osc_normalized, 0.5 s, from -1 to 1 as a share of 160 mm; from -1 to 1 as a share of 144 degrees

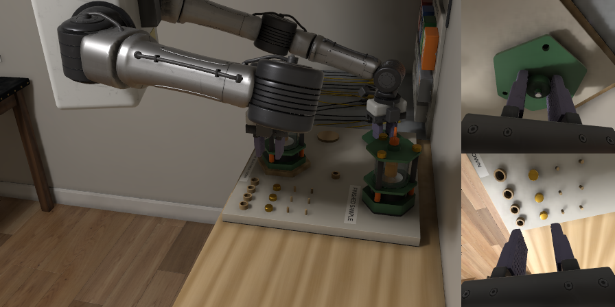R 357 -85 164, 0 0 -100, 95 -31 0, 34. L 682 193 52, 0 -1 -100, 96 27 0, 28. Base. Camera 339 -1117 728, -6 87 -48, 100 4 -6

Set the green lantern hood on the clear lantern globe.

[0.000, 0.000, 0.000, 0.000, 0.000, 0.000, 0.27, -0.267, -0.101, 0.473, 0.000, 0.000, 0.000, 1.00, 0.000, 0.000, 0.000]
